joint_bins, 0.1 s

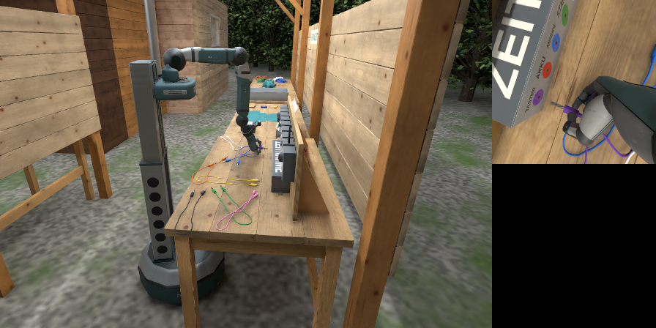R joints -11 82 101 -28 138, 541 108 878, 65 54 -53, -17 -58 -80, 2, tips 18 34 106, 18 58 108, 6 45 63. Torso joints 936. Base. Camera 198 -1582 1509, 13 91 -39, 99 -14 1

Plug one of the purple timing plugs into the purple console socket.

128 128 128 128 128 0 128 126 128 128 129 129 128 128 128 128 128 128 128
